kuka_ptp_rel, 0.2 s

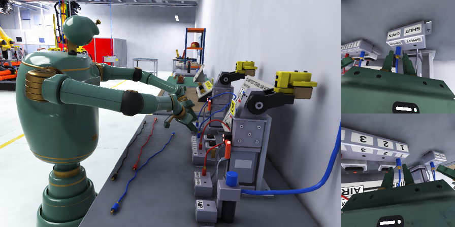R joints 89 3 -97 71 68 -54 62, 627 102 97, 56 39 -73, -58 81 -1, 25. L joints 90 57 -100 80 113 -38 -14, 639 325 85, 55 -39 -74, 61 80 3, 25. Torso joints 322. Base. Camera 559 -1049 494, -4 96 -27, 100 5 3

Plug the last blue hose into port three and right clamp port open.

R: PTP_REL {A1 5.50, A2 3.97, A3 -0.08, A4 8.37, A5 10.71, A6 -9.22, A7 -0.96}
L: PTP_REL {A1 6.19, A2 1.31, A3 -3.23, A4 2.63, A5 -0.02, A6 -8.79, A7 2.74}
